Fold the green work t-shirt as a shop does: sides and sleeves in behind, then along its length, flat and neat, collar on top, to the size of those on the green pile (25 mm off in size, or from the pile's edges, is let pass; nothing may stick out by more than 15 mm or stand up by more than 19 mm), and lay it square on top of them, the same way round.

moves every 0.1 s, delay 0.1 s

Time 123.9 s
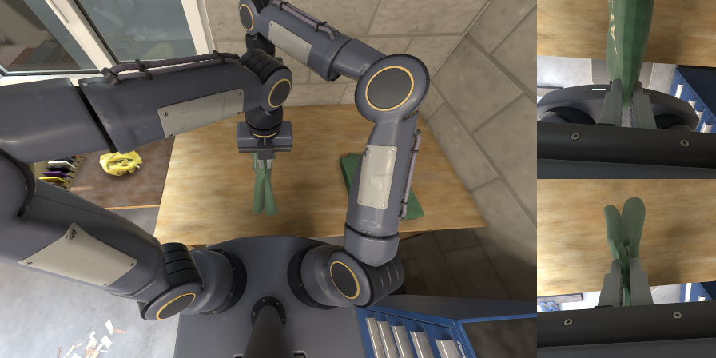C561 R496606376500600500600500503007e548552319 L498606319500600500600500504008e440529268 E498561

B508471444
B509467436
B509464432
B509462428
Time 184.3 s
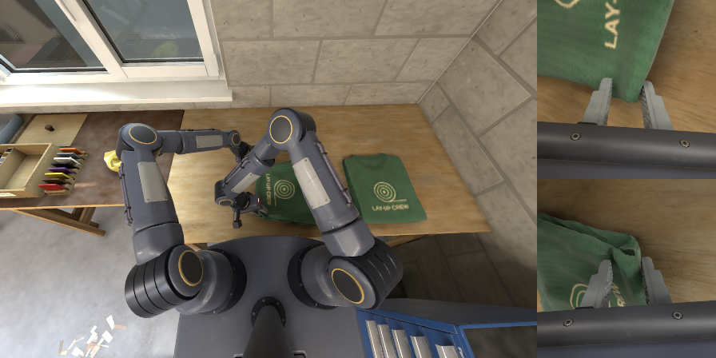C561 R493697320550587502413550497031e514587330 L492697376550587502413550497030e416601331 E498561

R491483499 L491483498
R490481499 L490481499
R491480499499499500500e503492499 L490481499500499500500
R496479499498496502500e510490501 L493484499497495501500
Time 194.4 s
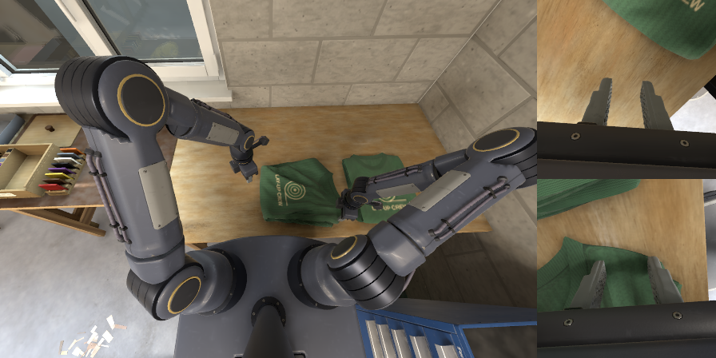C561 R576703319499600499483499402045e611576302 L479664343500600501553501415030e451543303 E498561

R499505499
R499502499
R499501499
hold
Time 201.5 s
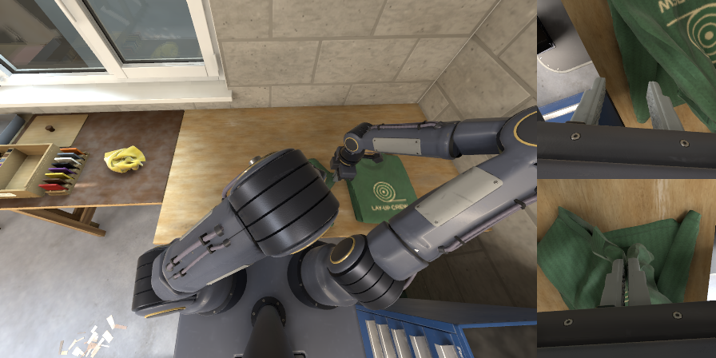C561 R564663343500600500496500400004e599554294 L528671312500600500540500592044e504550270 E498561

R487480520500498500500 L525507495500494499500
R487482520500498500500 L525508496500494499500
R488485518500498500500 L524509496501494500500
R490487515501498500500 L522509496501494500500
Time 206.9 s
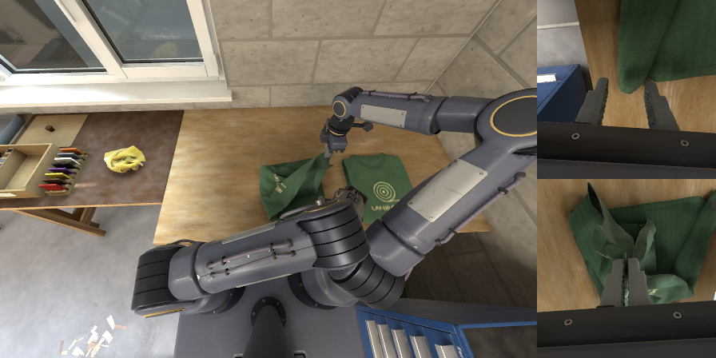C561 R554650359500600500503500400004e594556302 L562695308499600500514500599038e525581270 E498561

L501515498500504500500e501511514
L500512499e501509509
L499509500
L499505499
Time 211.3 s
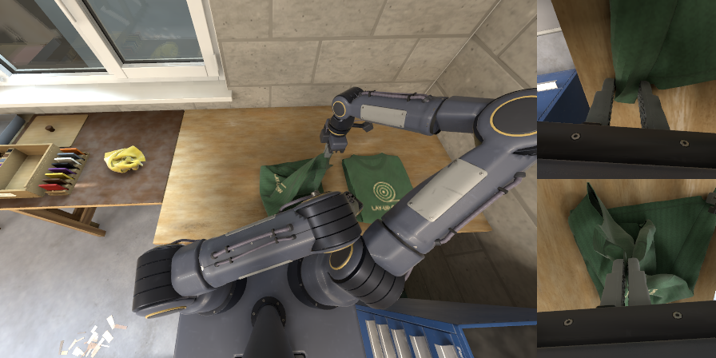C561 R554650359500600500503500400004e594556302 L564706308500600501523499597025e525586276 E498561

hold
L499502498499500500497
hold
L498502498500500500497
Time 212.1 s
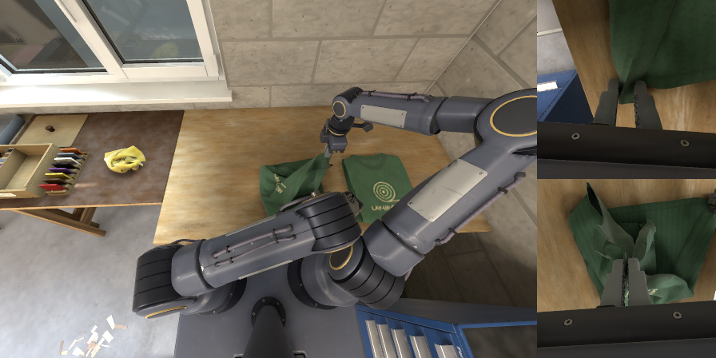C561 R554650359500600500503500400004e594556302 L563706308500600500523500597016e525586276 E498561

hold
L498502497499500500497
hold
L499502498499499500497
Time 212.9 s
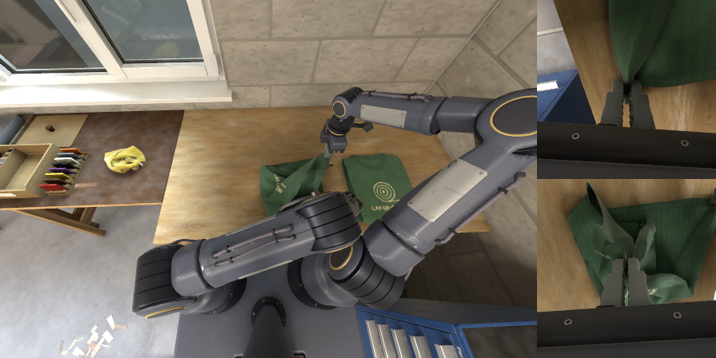C561 R554650359500600500503500400004e595556302 L564706308500600500522500597006e525586276 E498561

hold
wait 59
R501494502501500500500 L498495499500501500500
R503488506502500500500 L497488499500502500500
R503486507503500500500 L497484499500503500490
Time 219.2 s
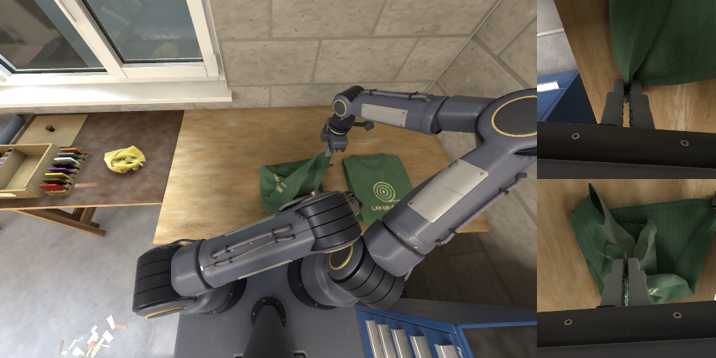C561 R555649359500600500503500400004e594556302 L563705308500600500523500597006e525585276 E498561

R502487507 L496482499500504500500
R503486508502500500500 L496481500500505500500
R503486509503500500500 L495481500500505500500
R504486509504500500500 L494480500500505500500
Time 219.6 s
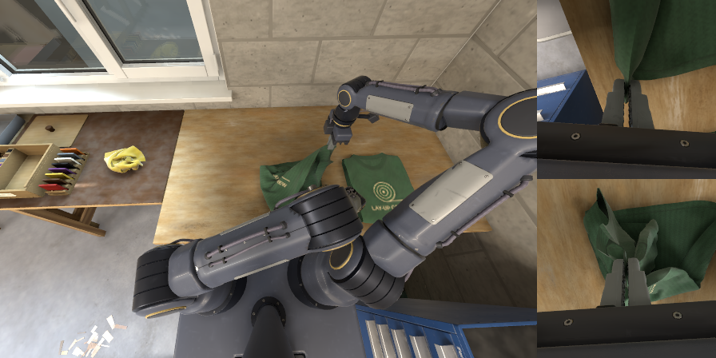C561 R556643363500600503503503400004e594554300 L562697308500600500529500596005e523579275 E498561

R504486509503500500500 L493480500500506501500
R503485510503500500500 L493479501500507500500
R503485510504499500500e502501498 L492479501500508500500
R503485510504500500500 L490478501500508500500
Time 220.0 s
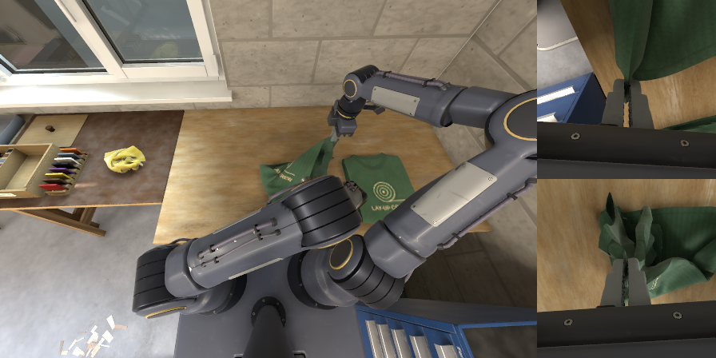C561 R558638368500600508503508400004e594553298 L559689309500600500538500593005e519571275 E498561

R504485510504500500500 L489477501500509500500
R503485511504500500500 L488477501500510500500
R503484512504500500500 L486476501500511501500
R502484512504500500500 L484476501500512501500
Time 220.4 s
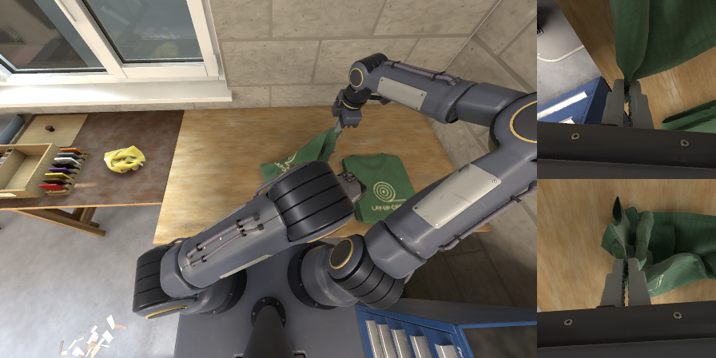C561 R561630374499599515503515401004e594552297 L554678310500600500552500586005e513563276 E498561

R503485512504500500500 L483475501500513500500
R503485511505500500500 L483476501500513500500
R503485511505500500500 L482475502500514500500
R503485511505500500500 L480475502500514500500
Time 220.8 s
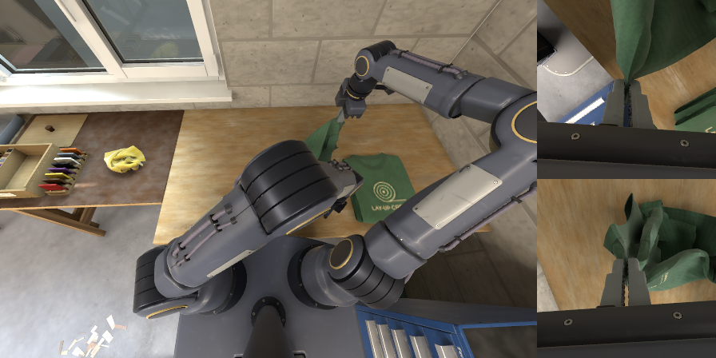C561 R562624379499598521503521402004e594551296 L547667311500600500568500574004e505553276 E498561

R502485511505500500500 L479476502500514500500
R502484511505500500500 L477476502501515501500
R502484511505500500500 L475476502501516501500
R502485511506500500500 L474476503502517501500
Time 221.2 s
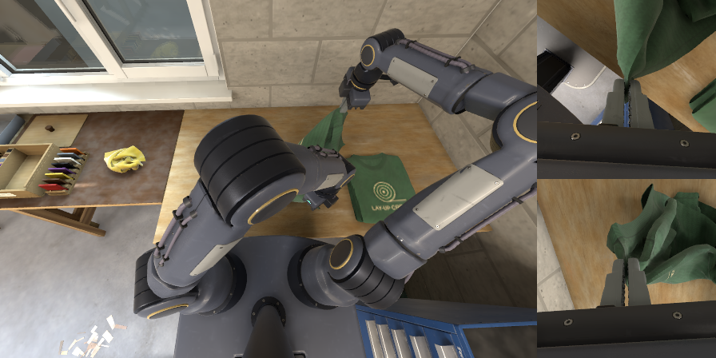C561 R564619384499596527503527404004e593551296 L540658312500600501580500559004e494545277 E498561

R501486511506500500500 L473477503502517501500
R502485510506500500500 L470477503502517501500
R501486510506500500500 L469477503503517501500
R501486510506500500500 L468476504503517501500
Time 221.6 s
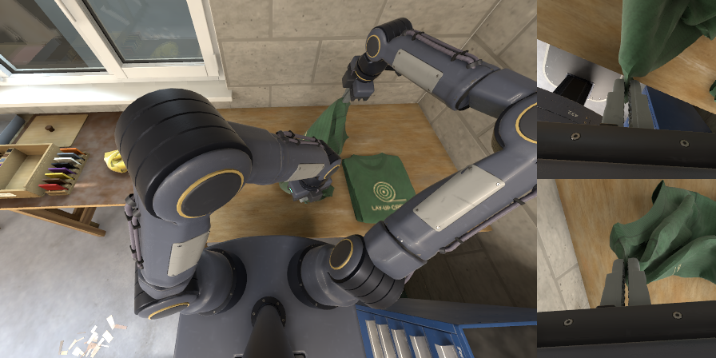C561 R565612390499593536503536407004e593550295 L526647314500600504594499534004e481537276 E498561

R501486509506500500500 L468476504503518502500
R501487508505500500500 L468476505503518502500
R501487508505500500500 L468476505503517502500
R500487508506500501500 L468477507503517502500
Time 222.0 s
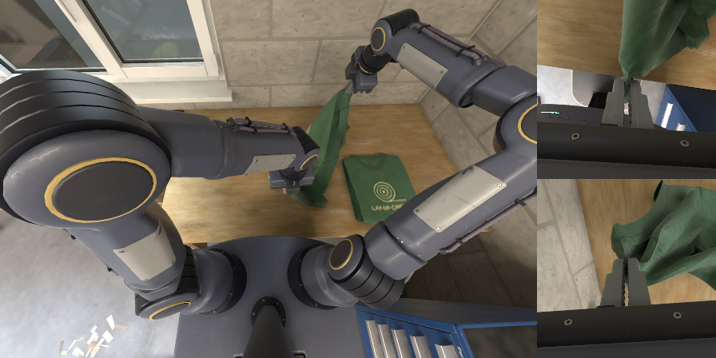C561 R566607394499591542503542410004e593549295 L514637316500600508599499510004e465531273 E498561

R501487508506500500500 L466476508504517502500
R501487507506500500500 L465476509504517503500
R500487506506500500500 L465476510504517503500
R501488506506500500500 L465476511504517503500
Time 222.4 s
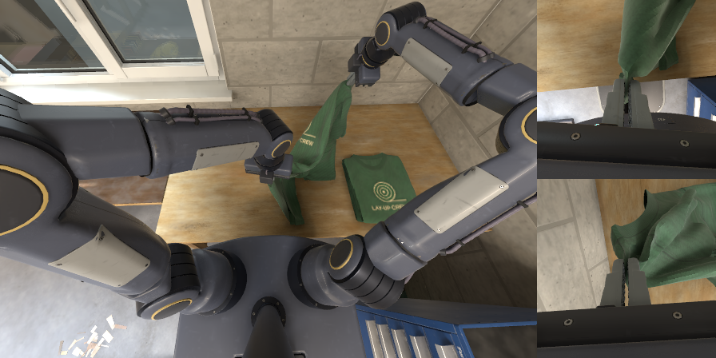C561 R567601398498586551503551414004e593549294 L498626321500599514598503481004e449528269 E498561

R501489506505500500500e503502500 L465476512505517504500
R500489506505500500500 L465476513505517504500
R500489506505500501500 L465476514505517504500
R500488506505500500500 L466476514505516504500
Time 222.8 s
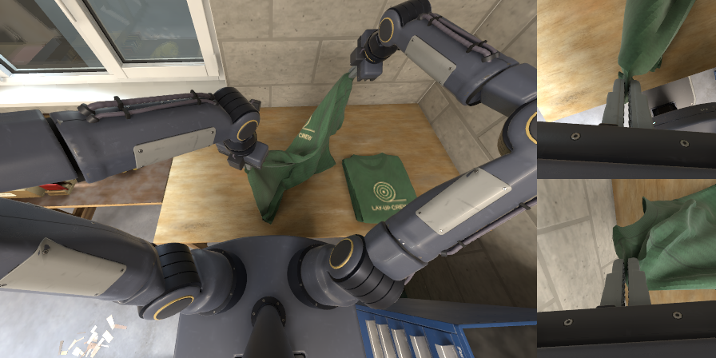C561 R567597401498582557503557418004e593549293 L483615326500598521590510457004e434529263 E498561

R500489505505500500500 L467476515505516505500
R500490504505500500500 L468477516505515505500
R500491504505500500500 L468477517506515505500
R500490504505500500500 L468476519506515505500
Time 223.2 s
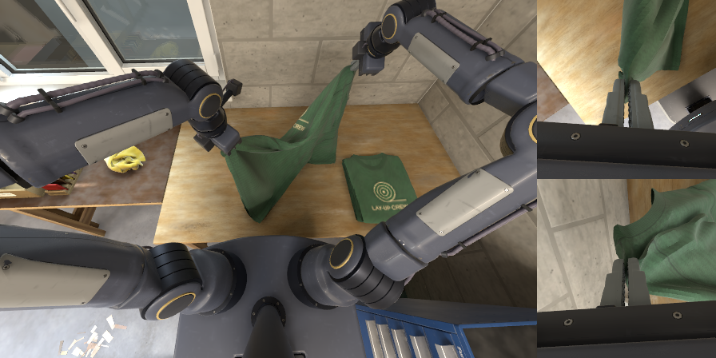C561 R568593404498578562503562422004e593548292 L470606333499596527578518440004e424531257 E498561

R501490504504500500500 L467476521506514506500
R501490504504500500500 L468476522507513506500
R500491503504500500500 L469477523508513506500
R500490503504500500500 L470476524508513506500
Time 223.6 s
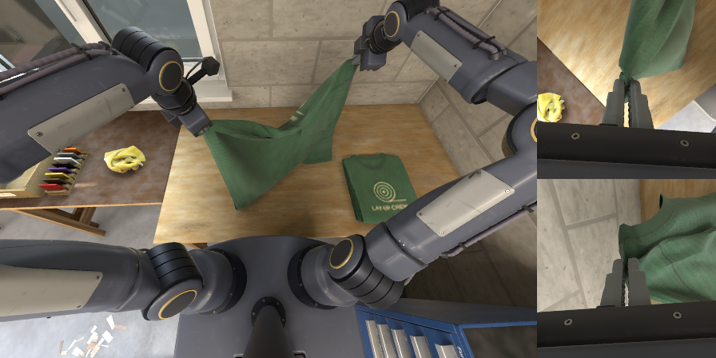C561 R568589406498574568503568426004e593548292 L455595344498593538560531426004e419532253 E498561

R500491503504500501500 L471477525507513506500
R500492503504500501500 L473478525507512506500
R500492502503500500500 L474479525508511506500
R500492502503500500500 L477481524508509506500
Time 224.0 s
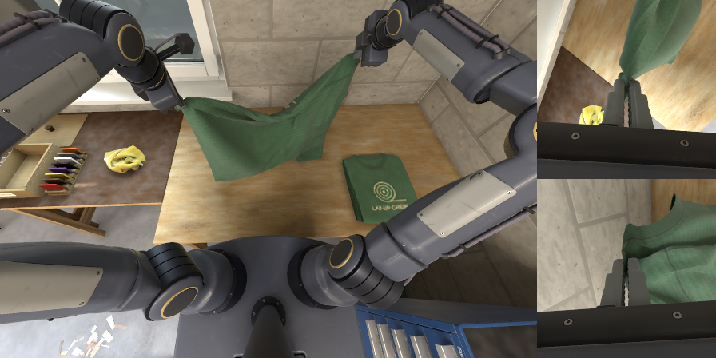C561 R568586408497570571502571430004e593547291 L444586354499589546544542421004e419532252 E498561

R500492502503501500500 L478481525508508506500
R500493501503501500500 L480481525507508506500
R499493501503500500500 L481482525507507505500
R500494501 L481483526508507505500
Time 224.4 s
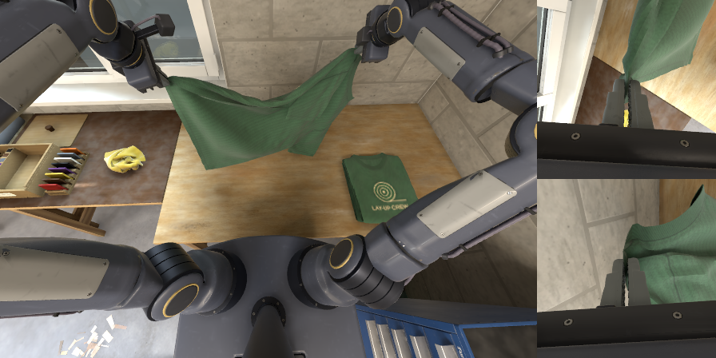C561 R568583409498567574502574433004e593547291 L434578365498583556529554421004e421531255 E498561

R500494501502500500500 L482484526508506505500
R500494501503500500500 L483485525508506505500
R500494501 L485485525508505505500
R500494500502500500500 L486485526508505505500
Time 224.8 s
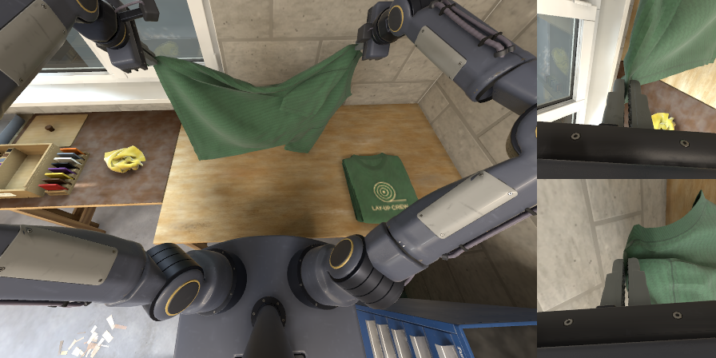C561 R568581410498565576502576435004e593547290 L427572377498576565517564425004e424531260 E498561

R499495500502500500500 L487486526508504505500
R500495500502500500500 L487487525508504504500
R500495500 L488488524508503504500e508501517
R500495500502500500500 L489488523507503504500
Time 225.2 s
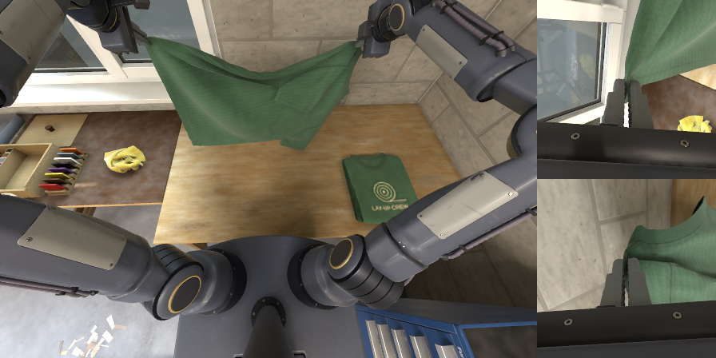C561 R568579411498563578502578437004e592546290 L421566389498568573508573432004e427531267 E498561

R500496500 L492489521506503503500
L494494512504501502500
L498497503
L500499498501500500500
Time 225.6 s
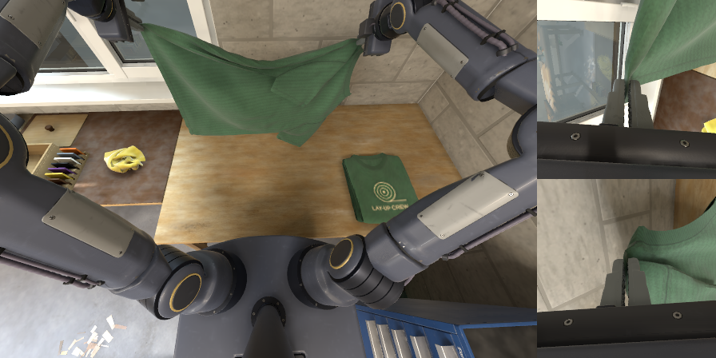C561 R568577411498562579502579438004e592546290 L417562398497562578502579438004e429532274 E498561

L500499498
hold
hold
hold
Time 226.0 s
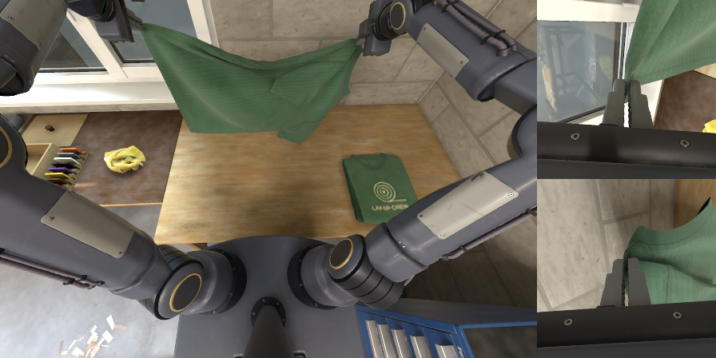C561 R568577411498562579502579438004e592546290 L417562398497562579502579438004e429532274 E498561

hold
hold
hold
hold
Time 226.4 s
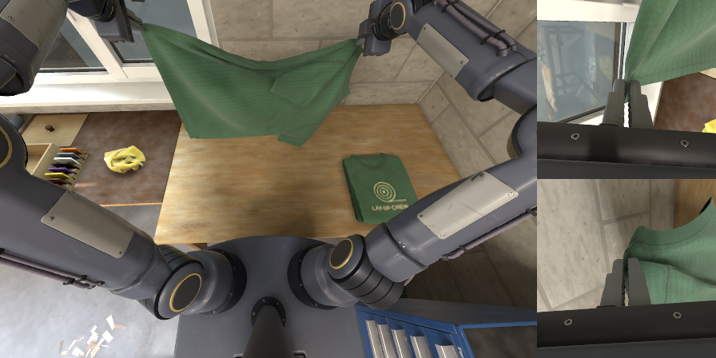C561 R568577411498562579502579438004e592546290 L417562398497562579502579438004e429532274 E498561

hold
hold
hold
hold
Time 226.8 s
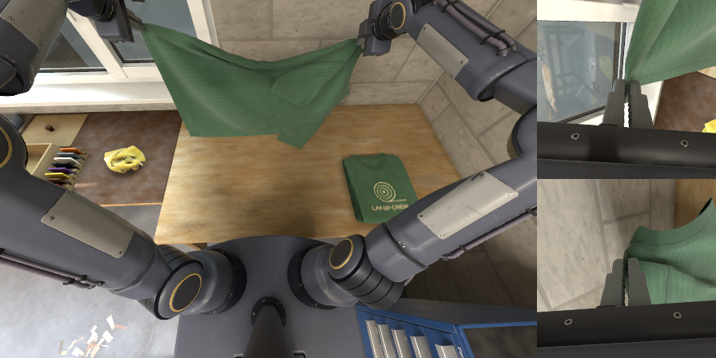C561 R568577411498562579502579438004e592546290 L417562398497562579502579438004e429532274 E498561

hold
hold
hold
hold
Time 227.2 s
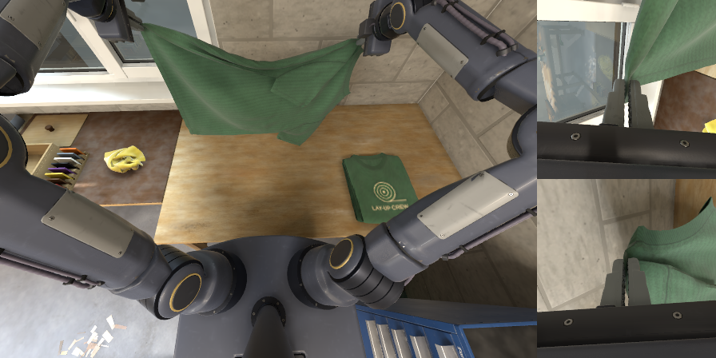C561 R568577411498562579502579438004e592546290 L417562398497562579502579438004e429532274 E498561

hold
hold
hold
hold
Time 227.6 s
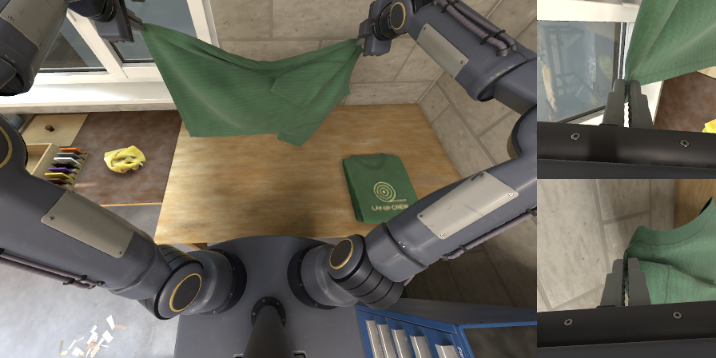C561 R568577411498562579502579438004e592546290 L417562398497562579502579438004e429532274 E498561

hold
hold
hold
hold
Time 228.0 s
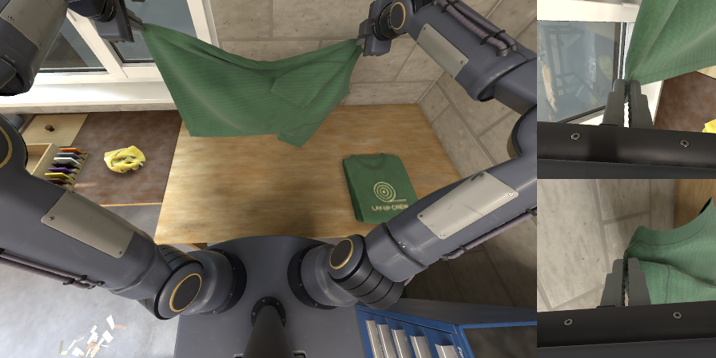C561 R568577411498562579502579438004e592546290 L417562398497562579502579438004e429532274 E498561

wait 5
R499498503501500500500 L498497503502500500500
R499497508503500500500 L497495509503500500500
R499496513504500500500 L496494514504500500500
R500496516505500500500 L495493516505500500500
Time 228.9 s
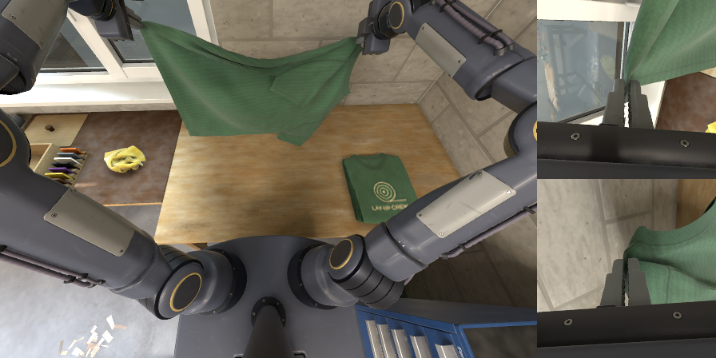C561 R568577413497560580502580440004e592547291 L417561400497560580502580440004e429532275 E498561

R500495518506500500500 L494492518506500500500
R499495520506500501500 L494491520506500501500
R499495522506500501500 L494491523506500501500
R499496523507500500500 L493492525507500500500
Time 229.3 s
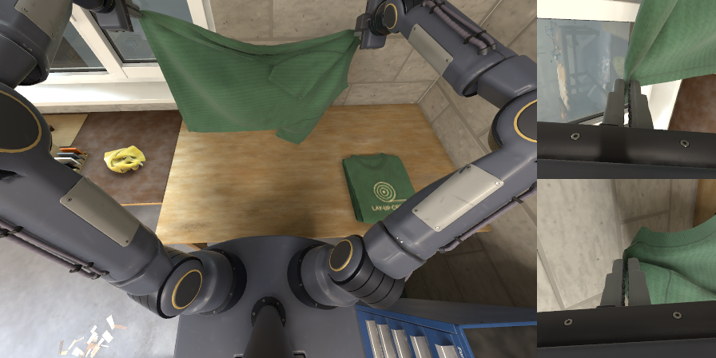C561 R568575421497554584501584446004e592550297 L414559408497554584502584446004e430534282 E498561

R499496524507500500500 L493493525508500500500
R499496524507500500500e497514520 L493494524508500500500
R499497523507501500500e497514519 L494495524507500500500
R500499522507501500500 L494497524507500500500
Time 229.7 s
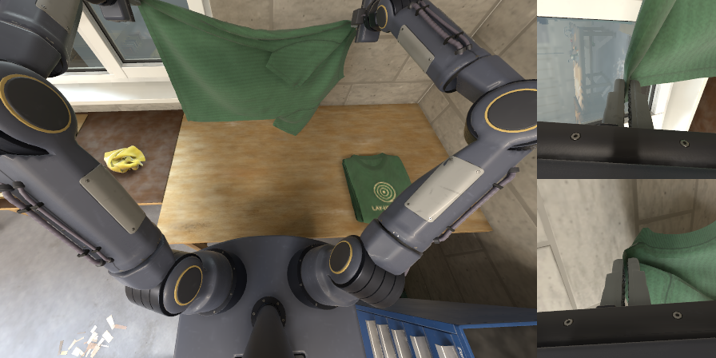C561 R568574432497546589501589454004e590555305 L412556420497545589502589455004e429538291 E498561

R500500522507500500500 L495498523506500501500
R499500521507500500500 L495498522506500501500
R499500520506500500500 L496498521506500500500
R499501518505500500500 L496499519506500500500
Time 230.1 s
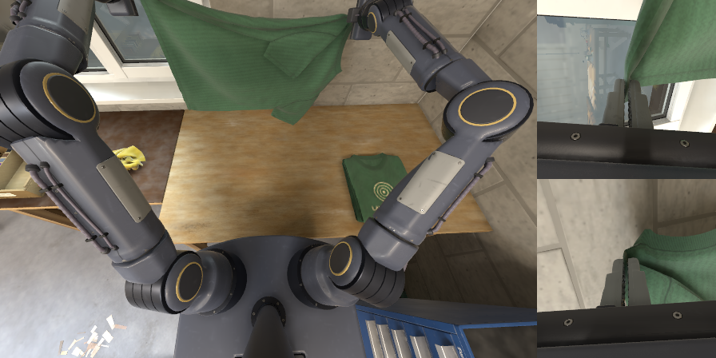C561 R567575443497537593501593463004e588560312 L409555431497537593501593463004e428544300 E498561

R500502516505500500500 L496499517505499500500
R500501514505500500500 L497498515505499500500
R500502512504500500500 L498498512505500500500
R500502510504500500500 L498498510504500500500
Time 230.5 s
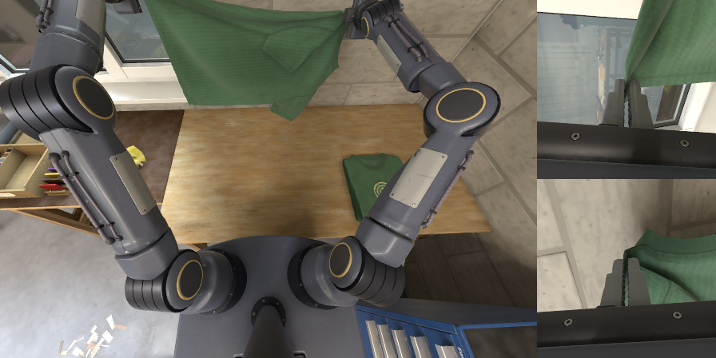C561 R567576451497530595501595470004e586565318 L408555439496530595501595470004e427550307 E498561

R500501507 L498499508
R499501505502501501500 L499499506502500500500
hold
R500499499501500500500
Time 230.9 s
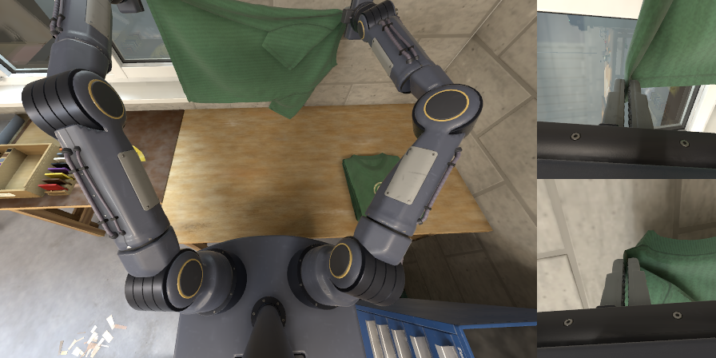C561 R567577455497527596501596473004e584568321 L407555443497527596501596473004e427554311 E498561

hold
hold
L500499499
hold
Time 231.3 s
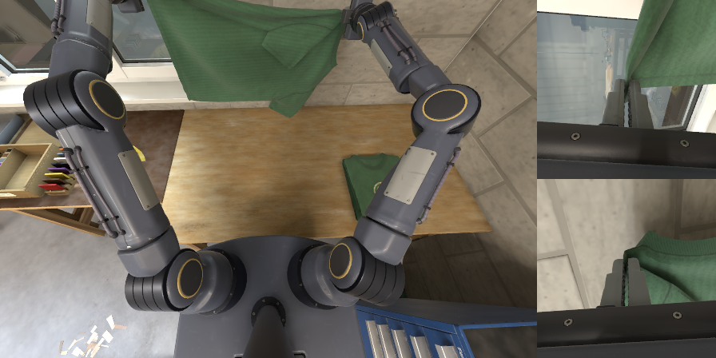C561 R567577455497526597500597474004e584568321 L407555444497526597501597474004e427554311 E498561

hold
hold
hold
hold
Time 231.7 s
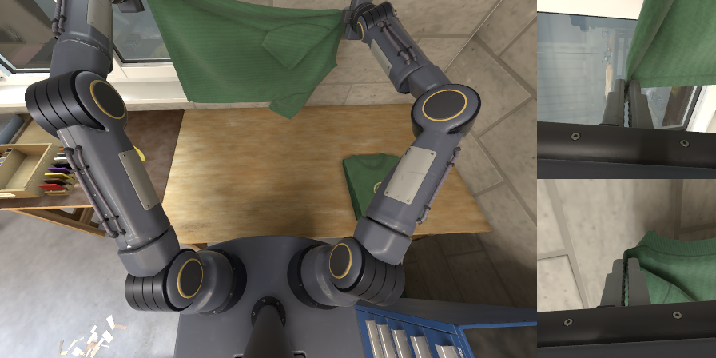C561 R567577455497526597500597474004e584568321 L407555444497526597501597474004e427554312 E498561

hold
hold
hold
hold
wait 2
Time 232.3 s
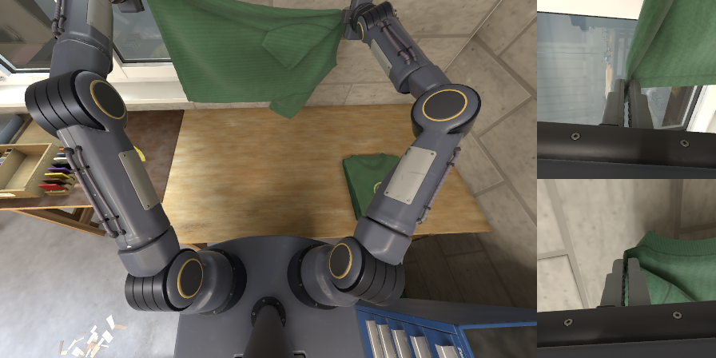C561 R567577455497526597500597474004e584568321 L407555444497526597501597474004e427554312 E498561

hold
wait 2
R500499497 L500500497
R501503493 L500506495
R501507487499500500500 L499513492499500500500
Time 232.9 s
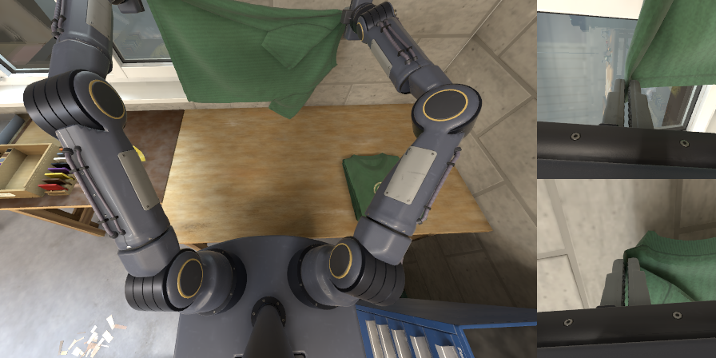C561 R567577455497526597501597474004e584568321 L407556444497526597501597474004e427554311 E498561

R500510484498500500500 L499516489498500500500
R500511483498500500500 L499517487498500500500
R501513483497500500500 L499517486498500500500
R501514482497500500500 L500518486497500500500
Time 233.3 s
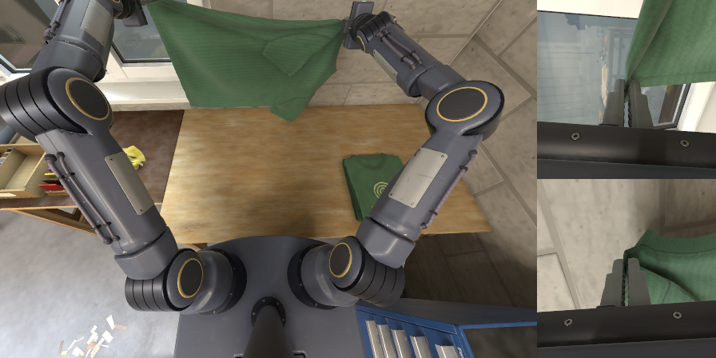C561 R567582449497528596501596472004e586563316 L407562440497528596501596472004e425550307 E498561

R501516481497500500500 L500518484497500500500
R501517480497500499500e504492489 L500518482497500500500
R500517479496500499500 L499518480496500500500
R500518479495500500500 L500519480495500500500
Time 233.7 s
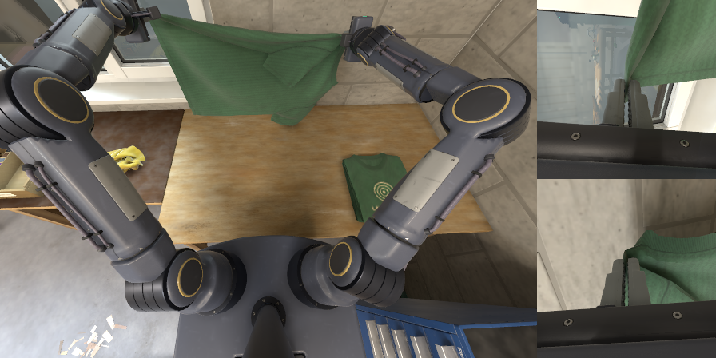C561 R568590441497533594501594467004e588558310 L407571433497533594501594467004e423546301 E498561

R501519478495500500500 L501519479495500500500
R501521477495500500500 L501519477495500500500
R500521477495500500500 L500519476495500500500
R501523476494501500500 L500521475494500500500
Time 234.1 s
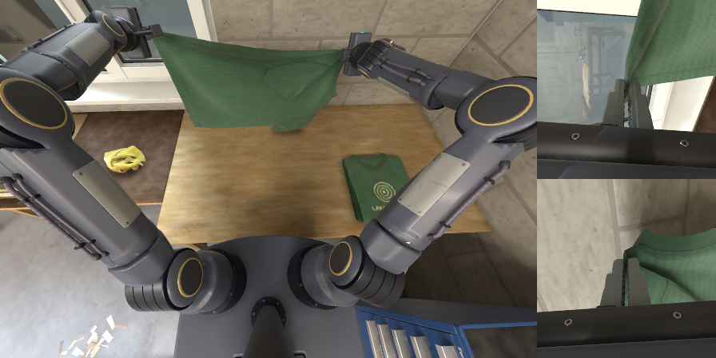C561 R568598432497540591501591460004e589554305 L407580424497540592501592460004e421542294 E498561

R501523476494501500500 L501521475494500500500e503492489
R501523475494500499500 L501522475494500499500
R501523475495500499500 L501522475495500499500
R500524474495500500500 L500523475495500500500
